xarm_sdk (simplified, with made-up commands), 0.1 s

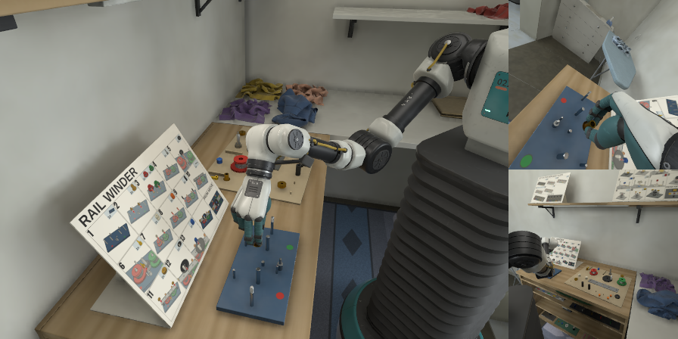R 639 -174 111, 1 4 -100, 77 64 4, 7, tips 16 37 124, 23 59 125, 6 59 125, -10 43 56, -22 42 51. Base. Camera 936 280 642, -45 -71 -54, -85 53 0
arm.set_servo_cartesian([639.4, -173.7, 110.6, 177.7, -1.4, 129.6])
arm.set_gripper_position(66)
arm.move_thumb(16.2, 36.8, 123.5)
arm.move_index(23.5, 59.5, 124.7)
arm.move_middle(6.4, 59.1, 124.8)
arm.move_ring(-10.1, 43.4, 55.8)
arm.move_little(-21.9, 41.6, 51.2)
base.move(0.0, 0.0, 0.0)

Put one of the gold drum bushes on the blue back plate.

arm.set_servo_cartesian([661.2, -136.2, 103.0, 177.2, -1.0, 130.1])
arm.set_gripper_position(0)
arm.move_thumb(16.6, 47.4, 119.8)
arm.move_index(22.5, 55.2, 123.8)
arm.move_middle(5.5, 53.2, 123.0)
arm.move_ring(-10.0, 43.1, 55.7)
arm.move_little(-21.2, 40.7, 51.8)
base.move(0.1, 0.2, 0.0)
